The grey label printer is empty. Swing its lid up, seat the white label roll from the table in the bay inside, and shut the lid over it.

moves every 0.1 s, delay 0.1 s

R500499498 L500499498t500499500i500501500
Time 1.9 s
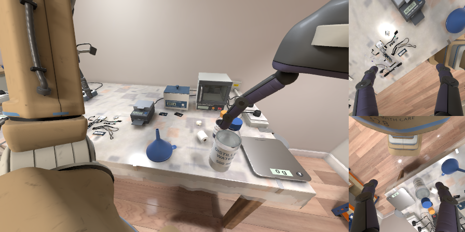C536 R533528275500600500430500572126t500426646i500574647e553483221 L411540357500600500570500428126t500575646i500426647e446476313

L502500499501499500500t500497501i500505502
L504502501503498499500t500492503i500512504
L507505503504496498500t500496501i500507502e507499498
L510507504505495497500t500486503i500522504e509497495
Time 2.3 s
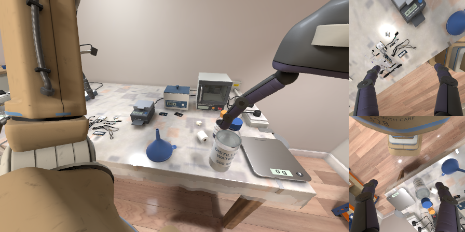C536 R533528275500600500430501572126t500426646i500574647e553483221 L413542358501600503572501431117t500568648i500435649e449476312

L511508504506495497500t500500498i500498497e510498497
L510508505506495497500t500501497i500495496
L511509505506495497500t500503497i500492496
L511509505506494497500t500498500i500501500
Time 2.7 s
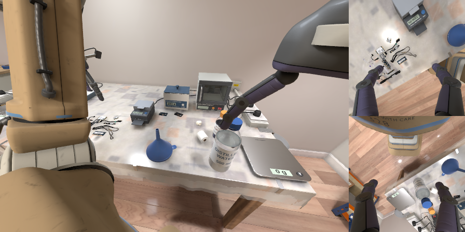C536 R533528275500600500430501572126t500426646i500574647e553483222 L417546361505599512577503437114t500566646i500436647e454476312

L511508505506494497500t500487502i500518502
L511508505507495497500t500493501i500505501
L510508504507495497500t500488500i500514501
L510508504506494497500t500502499i500497498
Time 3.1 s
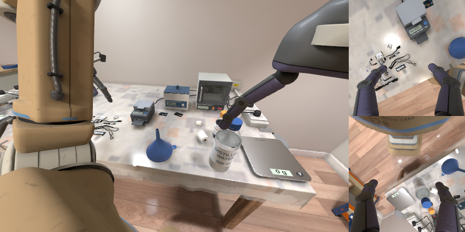C536 R533528275500600500430501572126t500426646i500574647e553483222 L422551363508597521582506444092t500555647i500446649e458476312

L511509505506494497500t500503499i500498498
L511509505506495497500t500502499
L511508505506495497500t500492500i500512500
L511508505506495497500t500494499i500503499
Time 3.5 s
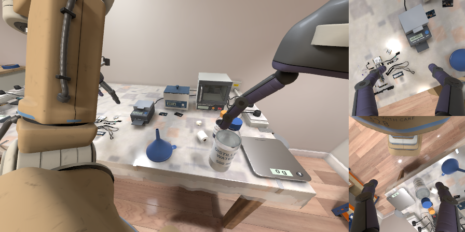C536 R533528275500600500430501572126t500426646i500574647e553483222 L427555366510595530587506451090t500555647i500448647e463477312

L511508505506495497500t500495499i500503499
L511509504506495497500t500494500i500508500
L511509504506494497500t500486500i500522499
L511508505506494497500t500499500i500503500
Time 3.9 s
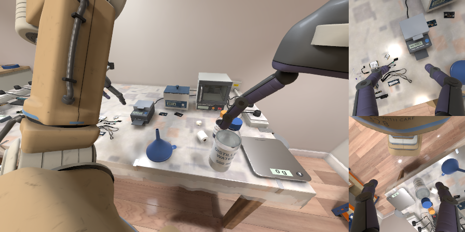C536 R533528275500600500430501572126t500426646i500574647e553483222 L431560369511591539591506459068t500544646i500460647e467479313

L510508505506495497500t500501500i500497500
L510508505506495496500t500501500i500494500e505502501
L511509505506495496500i500499500e505503502
L511508505506495497500t500499500i500501500e508504503
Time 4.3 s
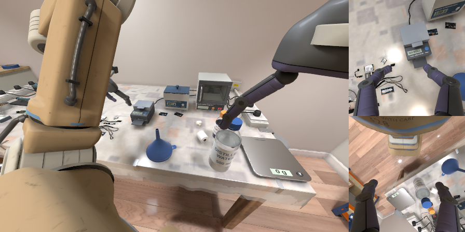C536 R532528275500600500430501572126t500426646i500574647e553483222 L436564372513587548594505467069t500544646i500458647e469480314

L511508505506494497500t500495500i500504500
L511509505506494497500i500505500
L511509505506495497500t500495500i500505500
L511509505506495497500t500499500i500501500
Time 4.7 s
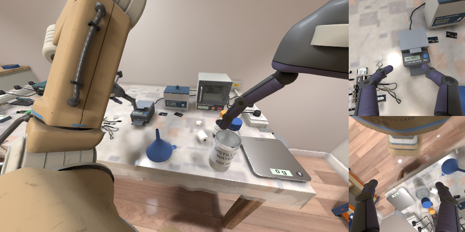C536 R532528275500600500430500572126t500426646i500574647e553483222 L441568375512582556597503475060t500539646i500462647e473482315

L511508505507494497500t500491499i500512498
L511509504507494497500t500495500i500505500
L510508504505495497500t500495500i500505500
L507505503504497498500t500496499i500506499
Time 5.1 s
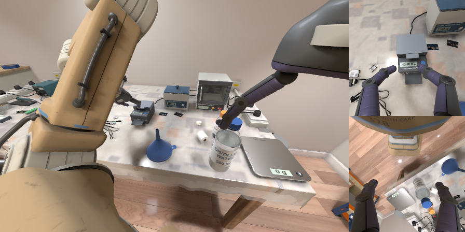C536 R532528275500600500430500572126t500426646i500574647e553483222 L445572378510576564599501483047t500533646i500469646e477486318

L504503501503498499500t500490498i500514497
L503501500502499499500t500497500i500504500
Lt500503501i500495501
Li500492502
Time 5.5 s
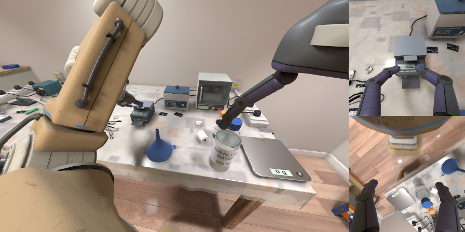C536 R532528275500600500430500572126t500426646i500574647e553483222 L447574379510574566599500485036t500528645i500475646e478487318

hold
hold
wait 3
L500497498
L500496497
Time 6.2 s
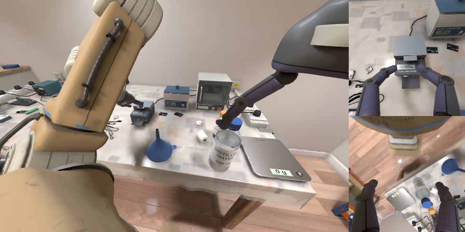C536 R532528275500600500430500572126t500426646i500574647e553483221 L447574379510574566599500485044t500531646i500470647e478487318

hold
hold
hold
L500501500t500498500i500503500
L500503501500500499500t500493499i500510498
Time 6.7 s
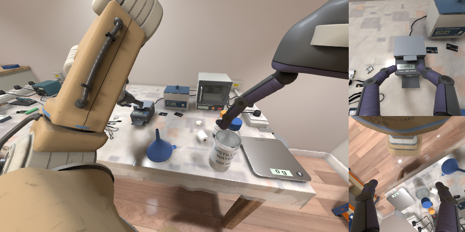C536 R532528275500600500430500572126t500426646i500574647e553483222 L447574379510574566599500485043t500531646i500471647e478487318

L500506503500500498500t500496500i500506499
L500507504500500498500t500488497i500518495
L501508504500500498500t500498500i500503500
L501509504500500498500t500491498i500512497
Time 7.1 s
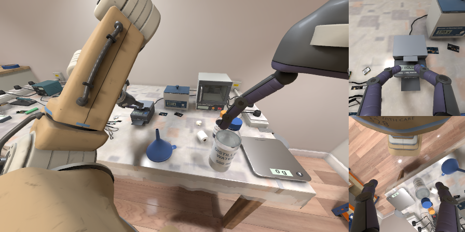C536 R532528275500600500430500572126t500426646i500574647e553483222 L447577381512574566599497485020t500521644i500484644e476489322

L501509504500500498500t500501501i500498502
L501508504500500498500t500493499i500509498
L501507504500500497500t500501501i500498502
L500507504499500496500t500495499i500506498
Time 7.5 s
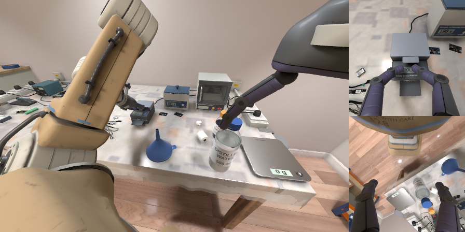C536 R532528275500600500430500572126t500426646i500574647e553483221 L447582383515574566599494485012t500517644i500489644e474492326

L499505503499500492500t500503502i500493503
L499503502499500487500t500505501i500491502
L498501502498500484500
L498499501498500483500t500507501i500491501e455500509
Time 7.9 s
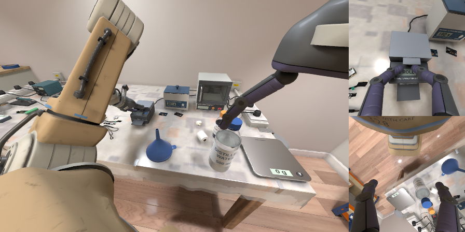C536 R532528275500600500430500572126t500426646i500574647e553483222 L447584385527572564596477486018t500519645i500485645e462493331

L498499501498500484500t500507501i500489502e453498504
L498498501498500485500t500508501i500485503e456499501
L498498501498500487500t500508501i500483504
L498499500498500491500i500482504
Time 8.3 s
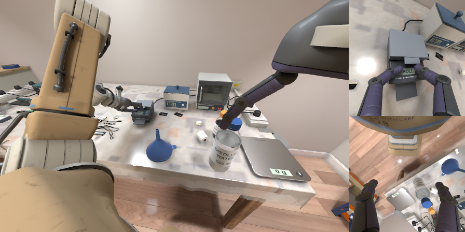C536 R533528275500600500430500572126t500426646i500574647e553483222 L447583386542567562589457486028t500527646i500483644e444492332

Lt500501500i500482504
Lt500497500i500481504
Li500480504
Li500479504
L498501499t500499500i500479504
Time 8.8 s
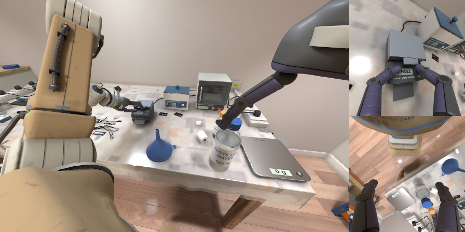C536 R533528275500600500430500572126t500426646i500574647e553483222 L447582386545565561587453486030t500526646i500480645e442493332

L498498499i500478504
L498495498500499501500t500498499i500489503
L500495497502497504500t500498500
L502497496505495508500t500499500i500497501
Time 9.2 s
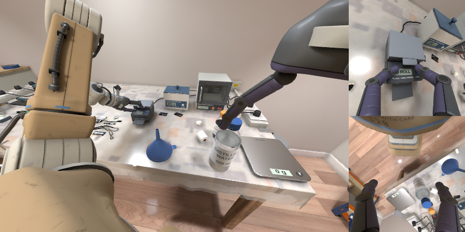C536 R532528275500600499430501572126t500426646i500574647e553483222 L447581386543566562588454487036t500525646i500473647e444491331

L504498495508494511500t500494498i500511497
L505500495510493513500t500487496i500524492
L504501495511494515500t500479492i500534485e528502499
L502502496511496516500t500501502i500499502e525505501
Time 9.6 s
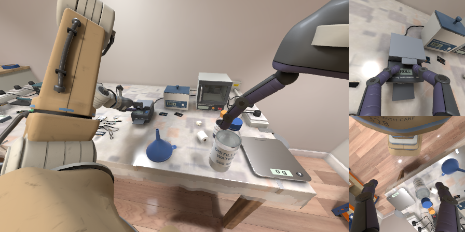C536 R533528275500600500430501572126t500426646i500574647e553483221 L448582385526563573595471491011t500515643i500487643e456490330

L501503498510498515500t500503503i500496504e517509504
L500503498510500514500t500508504i500487507
L500502498509501511500
L500501499507501508500t500503501
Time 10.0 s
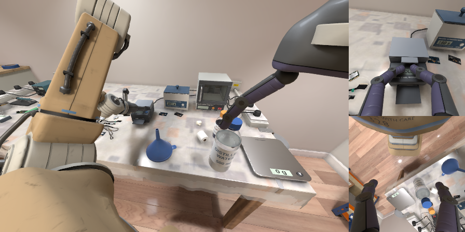C536 R532528275500600500430500572126t500426646i500574647e553483221 L448583385512556582599494490014t500516645i500486646e459493332

L500501501506500504500
L500501503507500501500i500499500
L499501505507500499500
L499500505506500499500e462512508
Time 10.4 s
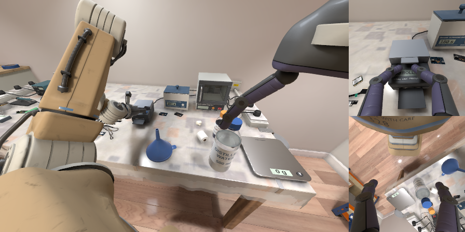C536 R532528275500600500430500572126t500426646i500574647e553483221 L448584386509548587599500489019t500518646i500482647e448497336

L500499503504500499500e472507503
L501499501e485504500
L501499500501500500500
hold
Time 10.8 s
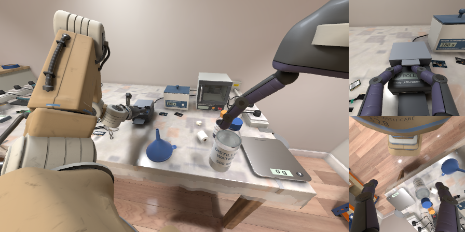C536 R533528275500600500430500572126t500426646i500574647e553483221 L449584388510544589599500489019t500518646i500482647e440499337

hold
Lt500501501
hold
L499500498500501498500
L498501498500502496500t500502500
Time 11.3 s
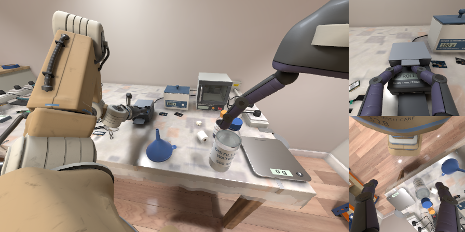C536 R533528275500600500430500572126t500426646i500574647e553483222 L449584388510544589599500489019t500518646i500482647e439500337

L498501498500501493500
L499501498499501491500
L499500498498500488500
L499500498497500485500t500499500
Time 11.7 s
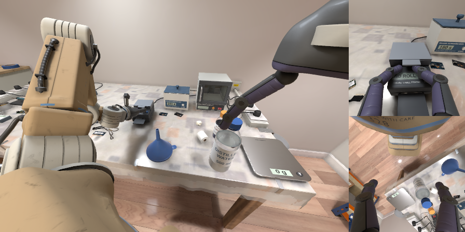C536 R533528275500600500430500572126t500426646i500574647e553483222 L448585389516543589599489487021t500520646i500483646e431502337

L499499498497499483500i500499501
L498499498498498482500
L499499498498497483500t500499499i500498501e479508496
L499500498498497486500t500499499e479506494
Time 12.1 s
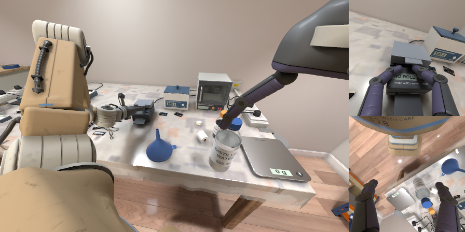C536 R533528275500600500430500572126t500426646i500574647e553483222 L448584389524540588594466490019t500519646i500484646e424504335

L500501498498497491500
Lt500499500i500497501
Li500496501
Li500495501
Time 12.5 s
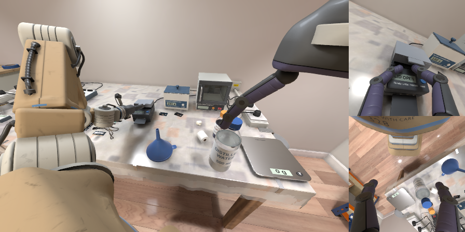C536 R533528275500600500430500572126t500426646i500574647e553483222 L448583389525539588590457494017t500518646i500484646e422503334

L500502498
L500498500500500502500i500494502
L500494501499500506500t500501500i500493502
L500487504499500511500e548472499
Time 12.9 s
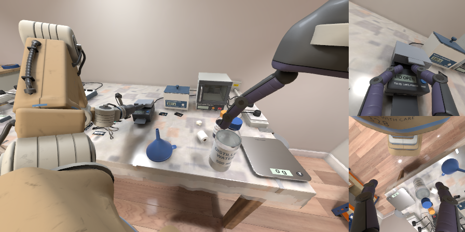C536 R533528275500600499430501572126t500426646i500574647e553483222 L448582389523541588592461494021t500518646i500481647e426500334

L502480505498499516500i500499500e579467494
L503478506497500518500i500502499e597472486
L503478507496500518500i500503499e598484478
L502478512494500517500i500503499e586494472
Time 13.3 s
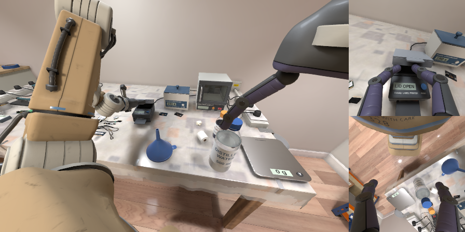C536 R533528275500600499430501572126t500426646i500574647e553483221 L448575392513549586599484494022t500519646i500480647e460489328

L501476516492500515500i500503499e568500472
L500477521490500510500
L500479526489500506500
L500483530489499503500
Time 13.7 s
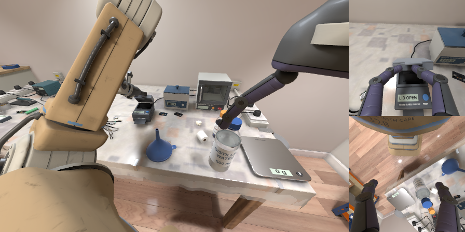C536 R532528275500600500430501572126t500426646i500574647e553483222 L448566402505562578600499494020t500519646i500483646e478489320

L501488530490499502500i500499500
L501494530491500501500
L501498528493500500500t500500501
L501501522495500500500
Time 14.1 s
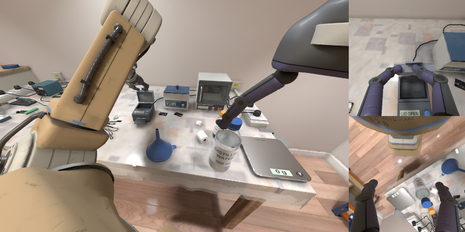C536 R532528275500600500430500572126t500426646i500574647e553483221 L449564415504572569600500495021t500519646i500482646e475492325

L501501513497500500500
L501499505
L500498500t500500499
hold
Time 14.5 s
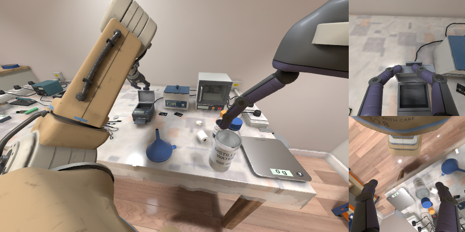C536 R532528275500600500430500572126t500426646i500574647e553483221 L449565419504575567600500495020t500519646i500482646e474494327

hold
L501496495
L504494489t500503500i500497500
L509490480500501500500e509490486
L515489473500503500500t500505500i500495500e512488481
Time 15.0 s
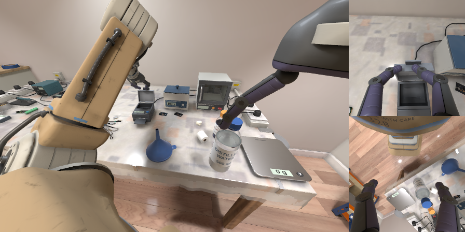C536 R532528275500600499430501572126t500426646i500574647e553483221 L450564416504574567600500495023t500520646i500480646e476491324

L524492467500508500500e514489479
L532498464500513500500t500505500i500495500e514491479
L536503464500517500500e512493482
L539505464499518500500t500505500i500495500e510494484
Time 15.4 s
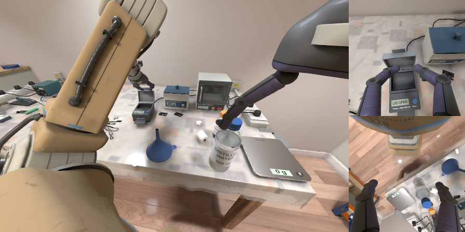C536 R532528275500600499430501572126t500426646i500574647e553483221 L462562402513574566598500481034t500526646i500475646e482487314

L540505465499518500500e509495485
L540505465499519500500t500505500i500495500e508497486
L541506463499520500500i500496500e508498487
L540506464499519500500t500505500i500494500e508498488
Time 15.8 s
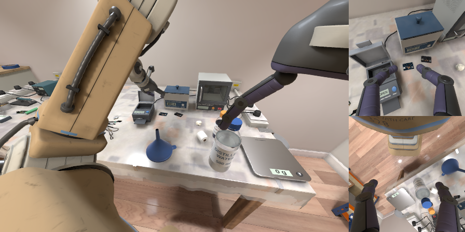C536 R532528275500600499430501572126t500426646i500574647e553483222 L479565388529575560590500455044t500531646i500470646e486485307

L540505465499519500500i500496500e508499488
L540505465499519500500t500505500i500495500e508501489
L541506464499519499500i500496500e509502489
L540505465500519499500t500505500i500494500e509503491
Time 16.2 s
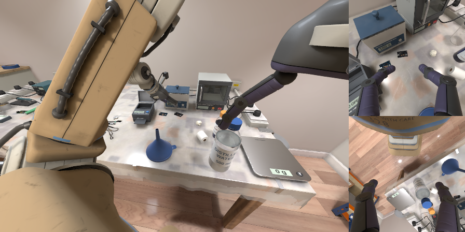C536 R532528275500600499430501572126t500426646i500574647e553483222 L497568373544575549574500433055t500536646i500465646e490485301

L540506465500519500500e510504490
L540506465499519500500t500504500i500495500
L540507466499518500500
L538508467500518499500t500502500e505502494
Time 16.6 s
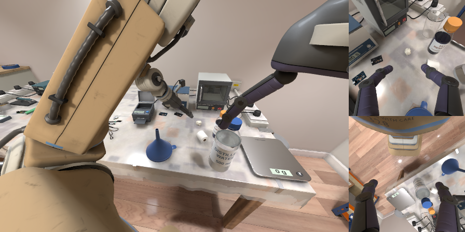C536 R532528275500600500430501572126t500426646i500574647e552483222 L514572358556575535553500415065t500541646i500459646e495487295

L533510471500516499500e502501499
L526511478501512499500i500499500e501502503
L517509486501508499500
L509506492
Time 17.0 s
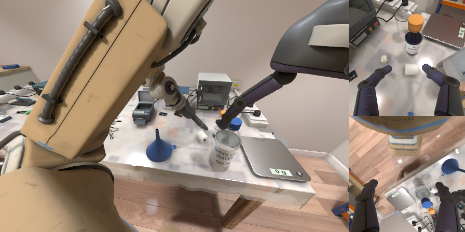C536 R532528275500600500430500572126t500426646i500574647e552483222 L528577347562575523534500406068t500542646i500458646e496487295

L504503495500502499500
hold
L500499498
hold
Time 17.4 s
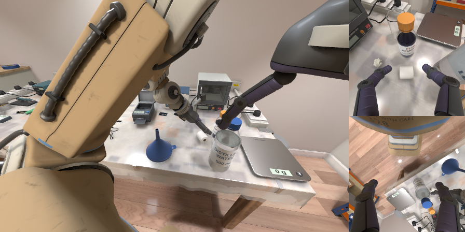C536 R532528275500600500430500572126t500426646i500574647e552483222 L529579345564574521532500405068t500542646i500458646e497488295

hold
L500502499t500497500i500504500
L499507499t500493500i500510500
L499511500t500498500i500503500
L500514499t500494499i500508499
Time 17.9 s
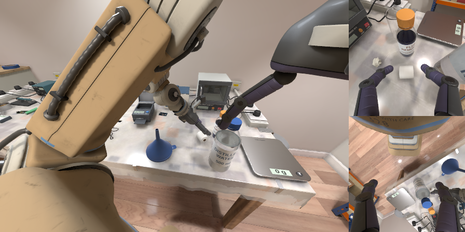C536 R532528275500600500430500572126t500426646i500574647e552483222 L529582346564574521532500405057t500538646i500464646e498490298

L500516499t500498500i500503500
L499516499t500495500i500508499
L499515499t500499500i500502500
L500515499t500494499i500507499
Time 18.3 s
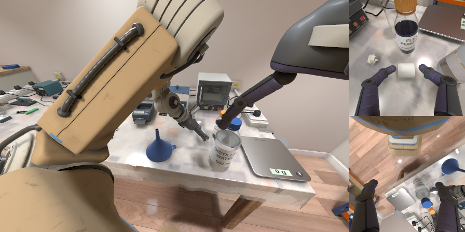C536 R532528275500600500430500572126t500426646i500574647e552483222 L529589346564574521532500405048t500534645i500470646e500494302

L500513499t500499501i500498501
L499509499500501500500t500500501
L499503499
hold
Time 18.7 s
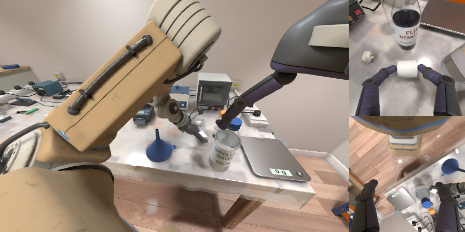C536 R532528275500600500430500572126t500426646i500574647e552483222 L529594346564574520531500405048t500533646i500468647e501498306

hold
Lt500495500i500505500
hold
Lt500495500i500505500
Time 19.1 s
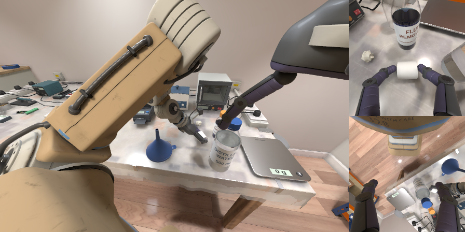C536 R532528275500600500430500572126t500426646i500574647e552483222 L529594346564574520531500405041t500529646i500471647e501498306

Lt500495500i500505500
Lt500497499i500504499
Lt500494498i500511497
Lt500490497i500517495
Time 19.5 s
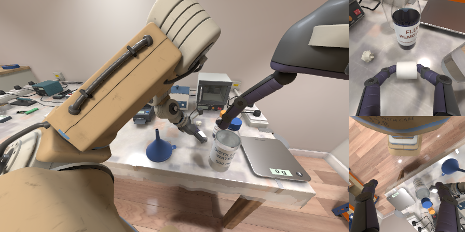C536 R532528275500600500430500572126t500426646i500574647e552483222 L529594346564574520531500405038t500527646i500473647e501498306

Lt500489497
Lt500488497i500517495
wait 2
Le497497501
Le491493505
L500498499e488490506
